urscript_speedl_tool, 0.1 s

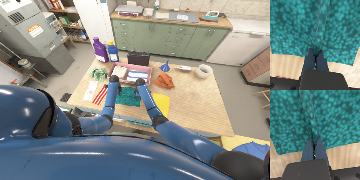R 39 782 409, 0 100 0, 16 0 99, 8. L -164 781 441, -1 100 0, -16 -1 -99, 8. Base. Camera 808, 0 85 53, 100 0 0

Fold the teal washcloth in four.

speedl(in_tool([0.000, -0.001, -0.109, 0.00, 0.00, 0.00]), a=5) # right
rq_move(237) # right
speedl(in_tool([-0.001, 0.003, -0.104, 0.00, 0.00, 0.00]), a=5) # left
rq_move(238) # left
set_base([0.000, 0.000, 0.00])
